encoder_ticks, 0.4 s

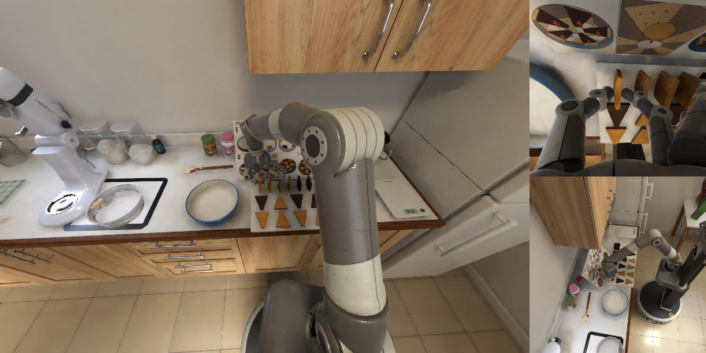R joints -22 32 14 91 -31 69 97, 560 299 69, 1 -5 -100, 24 -97 5, 11, tips 0 -18 176, 30 124 157, 0 16 178, -30 124 157. Torso joints 740. Base. Head 11 47. Camera 18 172 695, 67 13 -73, 18 -98 0
1797,2409,2203,3087,1700,2838,3151,11,0,-18,176,30,124,157,0,16,178,-30,124,157,740,0,0,2048,2169,2584

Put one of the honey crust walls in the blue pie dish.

1796,2403,2203,3084,1699,2849,3146,0,0,-9,173,30,113,166,0,4,174,-30,113,166,740,0,0,2048,2168,2584
